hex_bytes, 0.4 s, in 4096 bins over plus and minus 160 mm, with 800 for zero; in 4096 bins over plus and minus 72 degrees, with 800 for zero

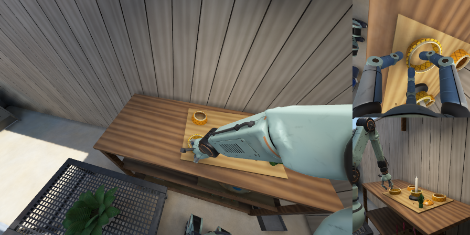R 113 589 274, -5 95 32, 38 -28 88, 40, tips 0 -28 147, 24 14 147, -24 14 147. Base. Camera 672, 0 76 65, 100 0 0

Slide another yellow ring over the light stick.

800800800800800800BAE8007C98007E37DE80F83F7DD80C800800800
